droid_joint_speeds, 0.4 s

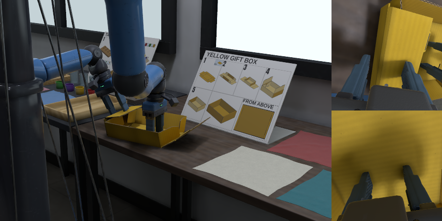R joints -25 5 84 0 -89 -72, 424 -55 15, 0 0 -100, 99 12 0, 51. L joints -7 -12 110 19 -82 15, 402 100 80, 22 -36 -91, 10 -92 38, 52. Torso joints 757. Base. Camera -770 -973 553, 77 56 -29, 59 -81 1

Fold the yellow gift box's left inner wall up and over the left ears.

[0.00, 0.00, 0.00, 0.00, 0.00, 0.00, 0.46, -0.03, 0.00, -0.01, -0.01, 0.02, 0.02, 0.47, 0.000, 0.000, 0.000, 0.000]
